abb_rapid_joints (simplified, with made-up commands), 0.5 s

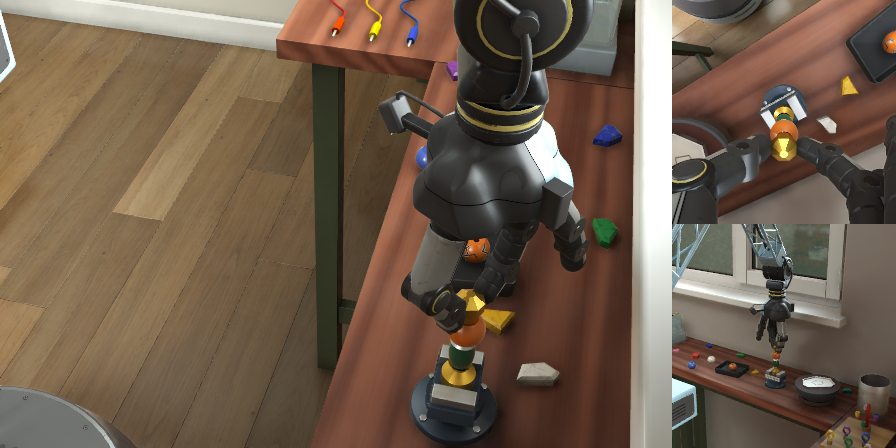R joints 9 32 12 106 -9 42 -47, 700 1 159, 0 0 -100, 57 82 0, 21, tips 0 -23 176, 30 103 173, 0 21 178, -30 102 173. Torso joints 527. Camera 695 -502 688, -16 72 -68, 98 22 0
MoveAbsJ [9.3,32.2,12.0,106.3,-9.4,42.5,-47.4], v10, fine, tool0;
g_MoveTo 20.8;
Set_thumb [0.0,-23.5,175.8];
Set_index [30.3,103.4,173.2];
Set_middle [0.0,20.7,178.2];
Set_ring [-30.3,101.7,173.4];
Set_torso [527.2];

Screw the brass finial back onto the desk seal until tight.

MoveAbsJ [15.5,33.2,20.1,106.3,-15.9,43.3,-73.8], v80, fine, tool0;
g_MoveTo 31.3;
Set_thumb [0.0,-30.2,175.9];
Set_index [30.3,112.3,166.8];
Set_middle [0.0,27.0,178.3];
Set_ring [-30.3,113.1,166.0];
